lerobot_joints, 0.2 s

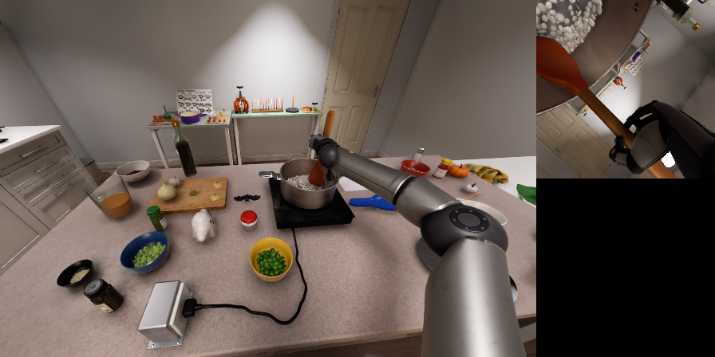R joints 116 40 60 69 -148 -33 0, 751 -290 1180, 67 -72 -18, 73 68 -1, 7, tips 15 25 90, 15 52 91, 5 38 53, -8 37 47. Torso joints 775. Base. Head -6 35. Camera 139 -11 1465, 81 -8 -58, -10 -99 0
{"j1.pos": 115.9, "j2.pos": 40.2, "j3.pos": 60.4, "j4.pos": 69.2, "j5.pos": -148.3, "j6.pos": -32.7, "j7.pos": 0.3, "grip.pos": 9, "thumb_x.pos": 15.2, "thumb_y.pos": 25.2, "thumb_z.pos": 90.5, "index_x.pos": 15.1, "index_y.pos": 51.8, "index_z.pos": 91.5, "middle_x.pos": 5.1, "middle_y.pos": 37.8, "middle_z.pos": 52.8, "ring_x.pos": -8.3, "ring_y.pos": 36.6, "ring_z.pos": 47.1, "t1.pos": 775.1, "forward.pos": 0.0, "left.pos": 0.0, "turn_left.pos": 0.0, "pan.pos": -5.7, "tilt.pos": 35.4}

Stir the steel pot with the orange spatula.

{"j1.pos": 120.5, "j2.pos": 49.6, "j3.pos": 59.7, "j4.pos": 84.8, "j5.pos": -152.2, "j6.pos": -38.8, "j7.pos": 2.0, "grip.pos": 0, "thumb_x.pos": 17.4, "thumb_y.pos": 48.1, "thumb_z.pos": 76.4, "index_x.pos": 20.0, "index_y.pos": 29.5, "index_z.pos": 75.0, "middle_x.pos": 5.1, "middle_y.pos": 37.9, "middle_z.pos": 52.8, "ring_x.pos": -8.3, "ring_y.pos": 36.7, "ring_z.pos": 47.1, "t1.pos": 775.1, "forward.pos": -0.2, "left.pos": 0.0, "turn_left.pos": 0.0, "pan.pos": -5.7, "tilt.pos": 35.3}
